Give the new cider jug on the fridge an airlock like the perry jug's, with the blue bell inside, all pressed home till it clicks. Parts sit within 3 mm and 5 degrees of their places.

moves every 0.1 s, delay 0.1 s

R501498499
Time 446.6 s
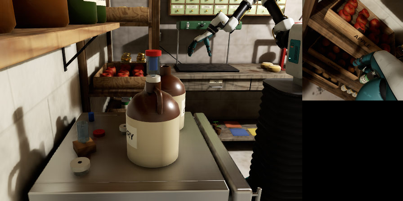C519 R574549604500600500400500502096t515488623i521606624m504606625r487607622l472604602e664458627

hold
Ri501500500r500489501l500498501
Ri502500500m501500500r500458494l502476507
Rm502500500r502436467l506446496
Rm502500500r503448447l507438468
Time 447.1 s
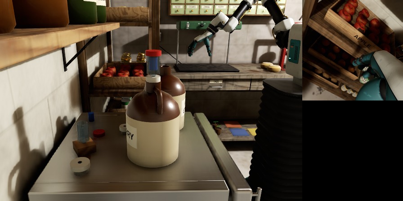C519 R574549604500600500400500502096t515488623i522605624m504606625r487579621l473591608e664458627

Ri501500500r502476454l504461454
Rr501496475l502487462
Rr500500493l500501484
Rl501500495
R501496498r500500498
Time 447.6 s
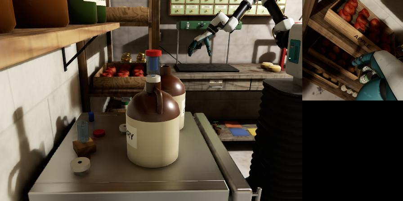C519 R574549604500600500400500502096t515488623i524605624m506606625r490540568l478539562e664458627

R502490499l501500498e502494503
R502483499500500501500e502487504
R502476499l500500499e503481504
R503471499500500501500e505477500
R503465499500500502500e509474499
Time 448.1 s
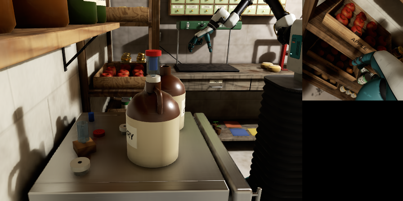C519 R574542605499600500400499502096t515488623i524605624m506606625r490540566l479539560e665453627

R503467499e509476501
R503471499500500501500e507478503
R503470499500500501500e507478503
R503471499500500502500e507478504
R503472498e506479504
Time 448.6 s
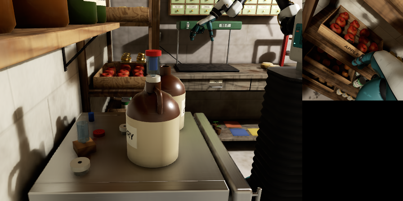C519 R575525605496600499400496502096t515488623i524605624m506606625r490540566l479539560e669439626

R503472498e505478503
R502470499501500501500e505477502
R502472499e504478504
R502477498500500501500e502481507
R501485498e500488509
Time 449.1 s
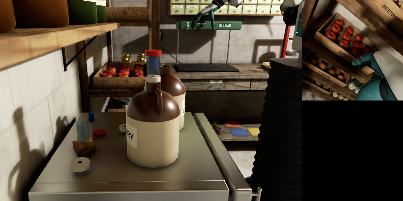C519 R576511605494600500400494502096t515488623i524605624m506606625r490540566l479539560e672426625

Re499496507
hold
hold
hold
hold
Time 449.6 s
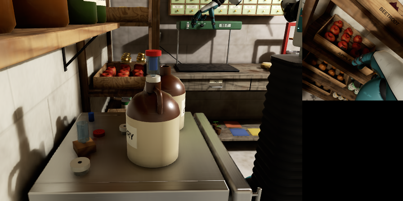C519 R576509605494600499400494502096t515488623i524605624m506606625r490540566l479539560e672423627

hold
R500497498
R499495497499499501500
R496490494498496504500
R493485490497494506500
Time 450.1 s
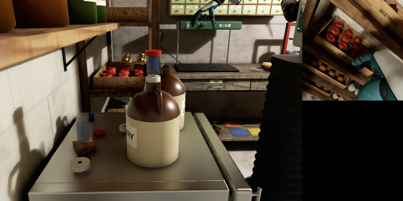C519 R576508604493600499400493501096t515488623i524605624m506606625r490540566l479539560e672423627

R491480486495491508500
R491475482494489509500
R492471480493486511500
R495467478492484512500
R500466477492482512500
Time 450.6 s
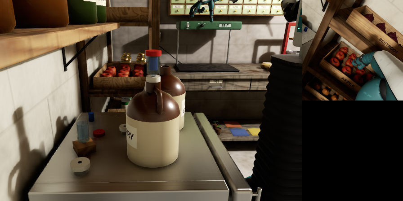C519 R571496596478597486405476483096t515488623i524605624m506606625r490540566l479539560e675425631

R505465477493479511500
R511467478494477510500e510514519
R517470480496477509500
R524477485498476507500
R529483489500476505500
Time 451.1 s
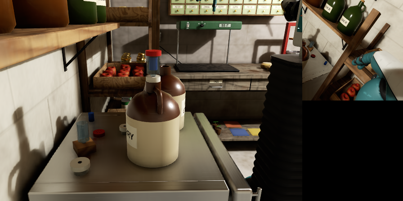C519 R576480585470590468423457452096t515488623i524605624m506606625r490540566l479539560e680430639

R531490495502477503500
R533497501505478501500
R534503507507479499500
R533508513509482497500
R530512517511485496500
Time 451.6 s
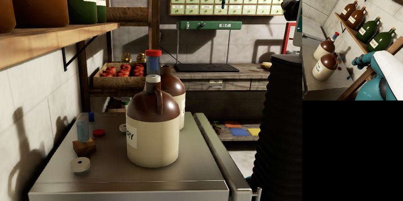C519 R593478585481592465449460423096t515488623i524605624m506606625r490540566l479539560e685439648

R528515520512487495500
R525516522512489494500
R521516523512491494500
R517514522511494494500
R514512519509496494500
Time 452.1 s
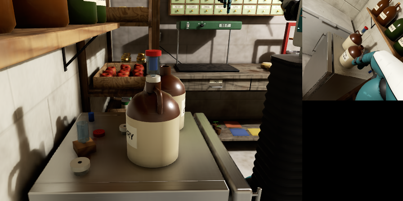C519 R606487597494598482463481409096t515488623i524605624m506606625r490540566l479539560e688447654

R511509515508497495500
R508506511506498496500
R505503506504499498500
R502501502
hold
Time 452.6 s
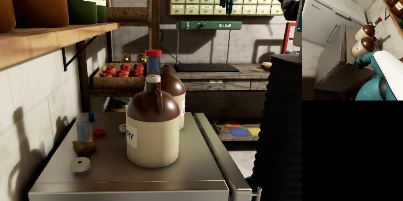C519 R611491605501600492466493406096t515488623i524605624m506606625r490540566l479539560e689451656

hold
hold
hold
R500498498
R500497497
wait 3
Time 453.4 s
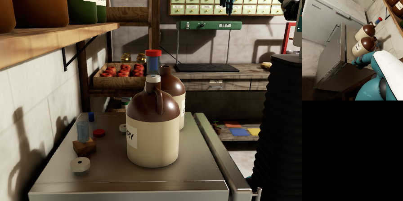C519 R611491604501600492466493406096t515488623i524605624m506606625r490540566l479539560e689451656

R496500493496499501500t500508501i500489501m500492500
R492502488491497503500t500512501i500485501m500488500
R488505481486496506500t500512501i500486500m500488500
R484508476481497508500t500512500i500496500m500488500
R483510472477497510500t500506500i500496500m500495500
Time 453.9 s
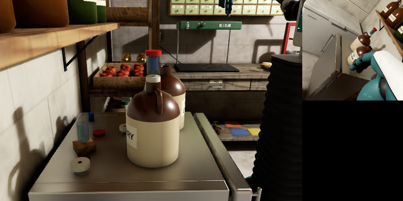C519 R607492598496597477471477407077t515500624i524590625m506594625r490540566l479539560e687453657

R484511471475498511500t500505500m500495500
R486511473476500512500t500504500m500499500
R489510475478503511500t500512500i500494500m500494499r500501498l500500498
R492510478480505510500t500504500i500498500m500498500r500501500l501500500
R494510481481506510500t500498500i500501500
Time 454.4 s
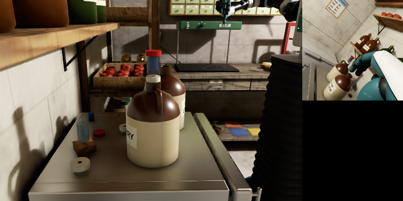C519 R599498584479578441479437425059t515511624i524585625m506586625r490540565l479539559e683467661

R496510484483508509500i500503500r500500501l500500501
R497510487485509508500
R498508490488510507500
R498508493489511505500
R497508496490512504500
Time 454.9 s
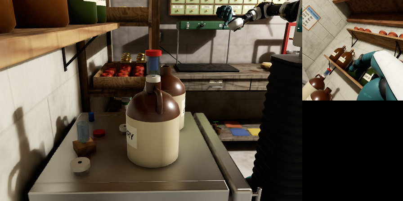C519 R597502578461557427480418446065t515507624i524587625m506587625r490540566l478539560e686485665

R495508499491514503500
R492508502493515502500
R489507504495515500500
R486507507497514499500
R483507509498514499500
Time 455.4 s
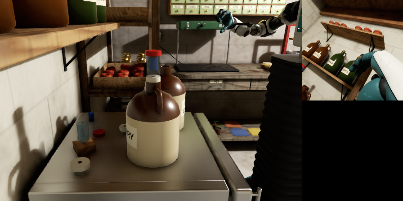C519 R593506580440544433472410466065t515507624i524587625m506587625r490540566l478539560e694514661

R481507510500514498500
R481506510502514497500
R481505511504514497500
R481505511506514497500
R481505513508516497500
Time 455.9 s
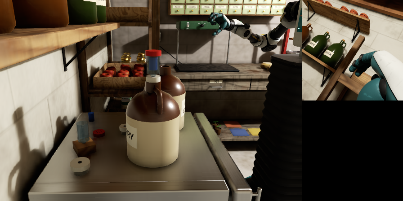C519 R584510587427548451461412472065t515507624i524587625m506587625r490540566l478539560e695536650

R481504515509517496500
R482503519510519495500
R483503521511520494500
R486502523513520493500
R490501523514519492500
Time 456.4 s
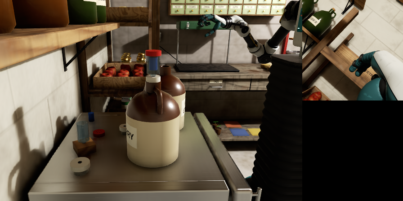C519 R574513598422560485445421473065t515507624i524587625m506587625r490540566l478539560e685553635

R496499525515520491500
R501498525515520490500
R507496526516519489500
R512495526518518488500
R518494526518518486500
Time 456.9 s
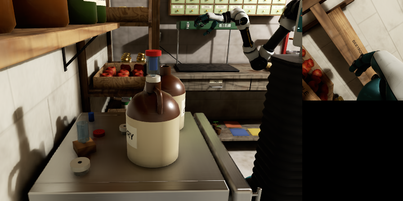C519 R575514614435571527424439477065t515507624i524587625m506587625r490540566l478539560e667560616

R524492525518517485500
R529491524518516485500
R532490524518515485500
R532491522517514485500
R530491519515512487500
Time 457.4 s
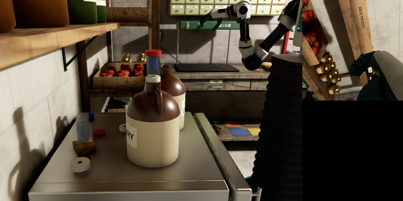C519 R588511627463571560408464485065t515507624i524587625m506587625r490540566l478539560e650557600

R524492514511509490500
R518493510508506493500
R510496505505503496500
R504498501502502498500
hold
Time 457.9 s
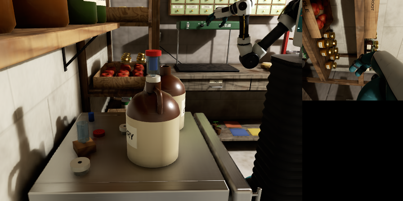C519 R599508635484563576402482494065t515507624i524587625m506587625r490540566l478539560e645555597

R500498498
hold
B501500502
B502500507
B504499514
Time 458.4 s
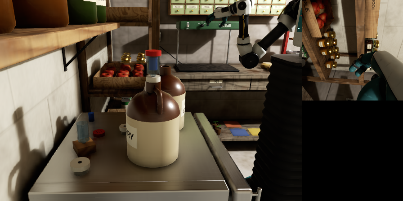C519 R599508634484563576402482494065t515507624i524587625m506587625r490540566l478539560e644554596

B507499522
B510499530
B512498538
B514498545
B516498551
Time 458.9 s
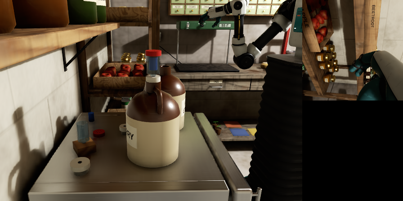C519 R584508624476563574403482484065t515507624i524587625m506587625r490540566l478539560e635554592

B518498556
B520498563
B521498567
B523498572
B524498576
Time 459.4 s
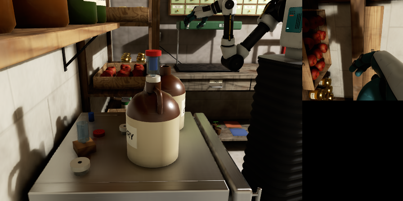C519 R556508597460563566409482462065t515507624i524587625m506587625r490540566l478539560e614554578

B525498578
B526498582
B526498583
B526497583
B527497584
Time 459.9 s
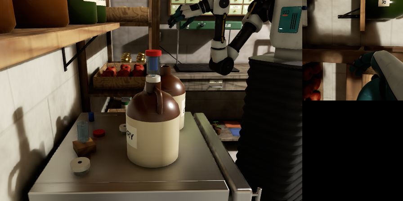C519 R531508553442563551425482436065t515507624i524587625m506587625r490540566l478539560e592554552

B526498583
B526498582
B525498579
B524498576
B523498573
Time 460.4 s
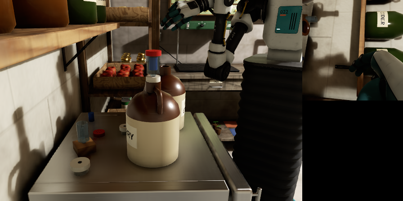C519 R520508502429563531448482416065t515507624i524587625m506587625r490540566l478539560e578554519

B522498568
B521498565
B518498558
B516498553
B514498546
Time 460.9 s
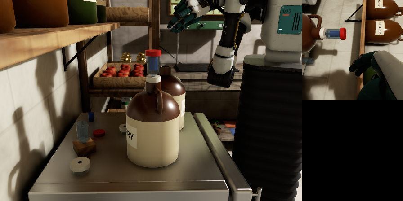C519 R522508461424563513470483406065t515507624i524587625m506587625r490540566l478539560e574554491

B513498540
B511499533
B508499526
B505499518
B503499509
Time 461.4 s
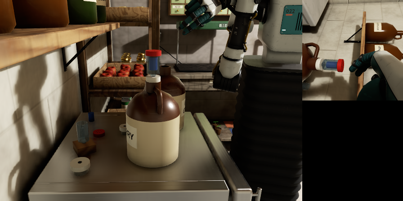C519 R528508440423563503482483403065t515507624i524587625m506587625r490540566l478539560e575554475

hold
hold
hold
hold
hold
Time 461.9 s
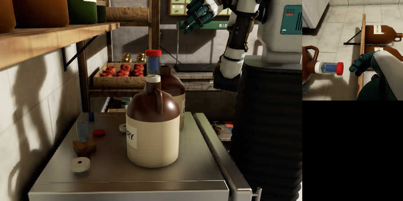C519 R528508439422563502483482403065t515507624i524587625m506587625r490540566l478539560e575554474

R495506501504500501500
R487515503509500502500
R477527506516500502500
R469535508521500502500
R464538510525499501500
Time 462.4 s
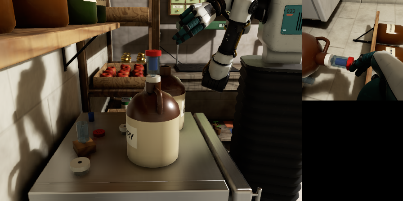C519 R520516440421560513483499401065t515507624i524587625m506587625r490540566l478539560e567556484

R463538511526498499500
R462536513527498497500
R462533514526497496500
R460529514526495493500
R458527514524493490500
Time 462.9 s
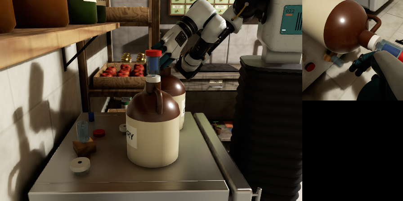C519 R500536448422551537488545411065t515507624i524587625m506587625r490540566l478539560e543548509

R457527513522491487500
R457528512518489485500
R459533510514486482500
R463539508508484481500
R470548503501483480500
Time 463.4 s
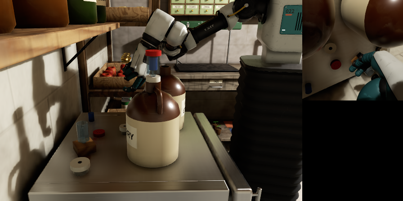C519 R477553455429558541519571433065t515507624i524587625m506587625r490540566l478539560e528530521

R477552499494484480500
R486549495488489482500
R491541493484494484500
R496530492482499483500
R500520493483502481500
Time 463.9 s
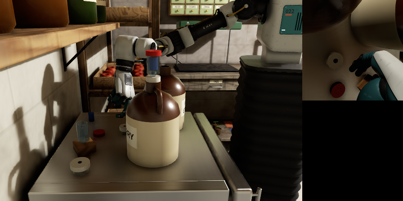C519 R468578454446582516553548430065t515507624i524587625m506587625r490540566l478539560e526526524

R507512496484503479500
R513509500486503478500
R516507504490502480500
R517507506492501483500
R514505506495500488500
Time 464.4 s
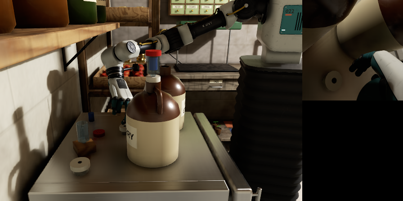C519 R473586452479598497559510420065t515507624i524587625m506587625r490540566l478539560e525523524

R510503505497500492500
R507500502
R504499501500500498500
hold
hold
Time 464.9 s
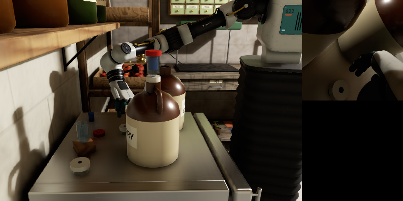C519 R477587454490599493560500420065t515507624i524587625m506587625r490540566l478539560e525522524

hold
R502498501
R502499501t500504500i500496500m500496500
R501505501t500509500r500500499l501500499
R501513502t500505500i500496500m500496500r500499500l501500500
R501516501t500501500i500499500m500499500r500500501
R501514500t500509499i500494500m500494499r500500499l500500499
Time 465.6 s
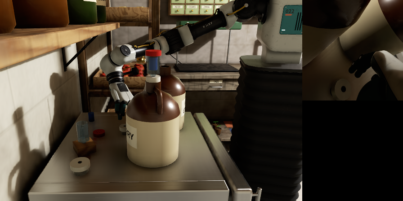C519 R476590454490599493560500420055t515513624i524583625m506583625r490540565l479539559e526524523

R502510500t500503500i500495500m500495500r500501500l500500501
R502505501t500501500i500499500m500499500l500500501
Rt501511498i500494499m500494499r500500499l500500499
Rt500499500i500499500m500499500r500500501l500501500
Rt500503500i500495500m500495500l500501500
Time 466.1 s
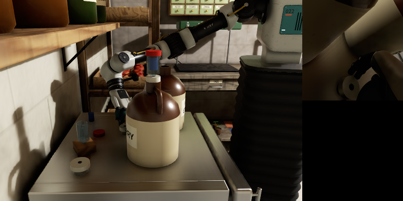C519 R476596454490599493560500420046t515517624i524579625m506579625r490541566l479539560e527528520

Rt499496501i500496501m500496501r500500501l500500501
Ri500495500
Ri500495500m500495500
Rt500499500i500494500m500495500
Rm500495500
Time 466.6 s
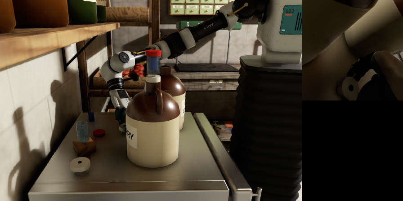C519 R476596454490599493560500420039t515518624i524572626m506572625r490540566l478539560e527528520

Rt500502500i500499500m501500500
Rt501517497i499495498m500495498r500500498l501500498
Rt503531492i499489496m500489495r500500497l501500497
Rt504538487i498482494m499483493
Rt504536488r500500497l501500497
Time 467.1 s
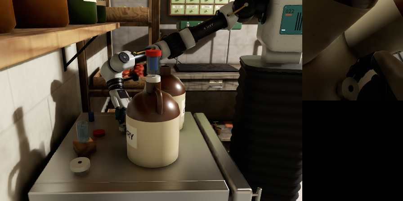C519 R476596454490599493560500420035t515520624i524570625m506569625r490540565l479539558e527528520

Rt504536488i497480494m499482493r500500497
Rl500500498
Rr500500497l500500498
hold
Rr500500497l500501498
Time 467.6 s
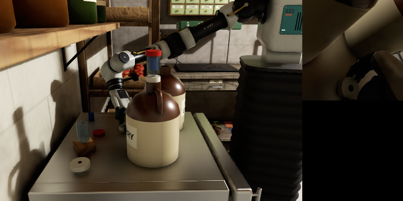C519 R476596454490599493560500420033t515521624i524569625m505568625r490540560l479539554e527528520

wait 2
Rt503537487r499501498l500501498
hold
R502497501
Rr500502499l500501499
R502497501
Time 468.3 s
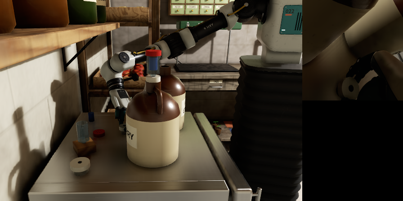C519 R476595454490599493560500420033t514521624i524569625m505568625r490541557l478541551e527527520

hold
hold
R502491501
R502485501501499502500
R500483501505498505500
R500486502509497508500
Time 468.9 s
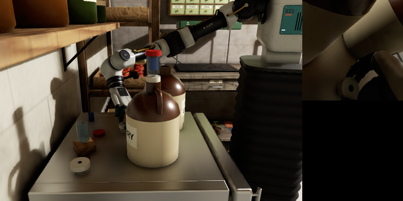C519 R476593454489599493560501420033t514521624i524568625m505568625r490543556l478542551e526526522

R499486502512496510500
R500487502513495512500
R500486502513495513500
R501485503512496513500
R502482503511496514500
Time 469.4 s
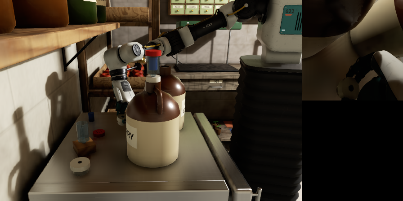C519 R475586456471595511563528428033t514521624i524568625m505568625r490543556l478542551e526525523

R503481503511495514500
R503478503510495513500
R504474501509495512500
R505465499508495511500
R507456495506494508500
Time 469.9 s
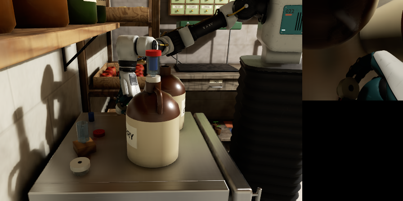C519 R474576458448582525559555441033t514521624i524568625m505568625r490543556l478542551e526525524

R508449491503493505500
R510448489501492502500
R513447488499492499500
R516448487497491496500
R518449487495491494500
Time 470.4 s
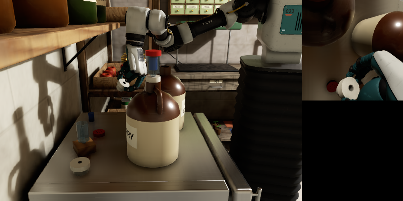C519 R478551453439576521561562451033t514521624i524568625m505568625r490543556l478542551e524520520

R520454487494490492500
R520462490494490491500
R519472494495492491500
R515481497496494492500
R511488498498495494500
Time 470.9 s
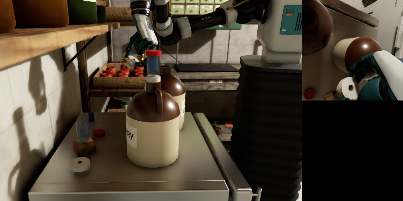C519 R488530446448585503576549457033t514521624i524568625m505568625r490543556l478542551e521512516

R506493499499497497500
hold
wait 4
R501499500
hold
R501499500
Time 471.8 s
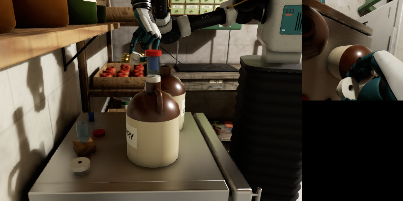C519 R490528445452588499581543460033t514521624i524568625m505568625r490543556l478542551e520511516

hold
Rt505536487
hold
B502501498
B506505491
B512510480
B520516469
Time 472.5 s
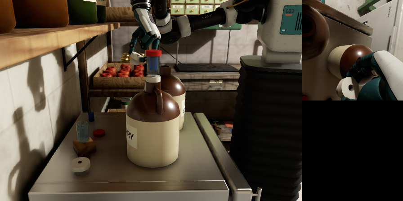C519 R490528446452588499580543459032t515521624i524569625m505568625r490543556l478542551e521511516

B527521460
B532525451
R501499496 B538529443
B543532435
B547534429
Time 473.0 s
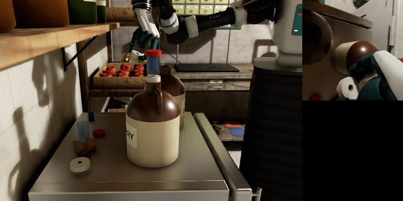C519 R489528454453588507573543447032t515521624i524569625m505568625r490543556l478542551e531511518

B550536426
B553538422
B553538420
B553538421
B553538422
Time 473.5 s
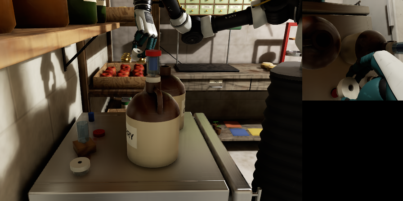C519 R490528468456588520555543429032t515521624i524569625m505568625r490543556l478542551e548511518

Ri496480493 B551537424
B548535427
B543532434
B539529441
B535526448
